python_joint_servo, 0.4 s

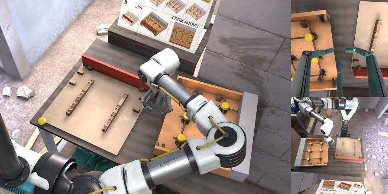R joints 126 54 -119 120 103 -79 2, 533 -246 132, 1 -1 -100, 51 86 0, 45, tips 0 -29 199, 25 14 200, -25 14 199. Torso joints 283. Base. Camera -187 -400 1243, 55 16 -82, 37 -93 6
arm.servo_j([2.204, 0.942, -2.072, 2.103, 1.797, -1.379, 0.031])
arm.gripper.move(0.045)
arm.move_thumb(0.000, -0.029, 0.199)
arm.move_index(0.025, 0.014, 0.200)
arm.move_middle(-0.025, 0.014, 0.199)
torso.move(0.283)
base.move(0.000, 0.000, 0.000)

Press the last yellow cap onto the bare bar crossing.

arm.servo_j([2.193, 0.751, -2.009, 2.289, 1.795, -1.285, 0.395])
arm.move_index(0.025, 0.014, 0.199)
